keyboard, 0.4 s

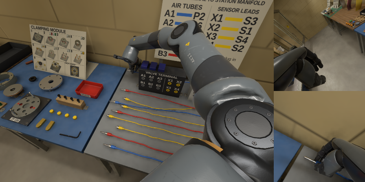R -24 571 700, -8 100 4, 39 -1 92, 7, tips 17 36 123, 25 59 125, 6 61 124, -13 42 57. L -542 106 -217, -1 100 0, 99 1 -14, 22, tips 16 -28 124, 25 -66 124, 6 -66 124, -13 -40 66. Base. Head -35 48. Camera 615, 0 74 67, 100 0 0

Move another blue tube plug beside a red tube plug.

R> r3 q1 j1 x7
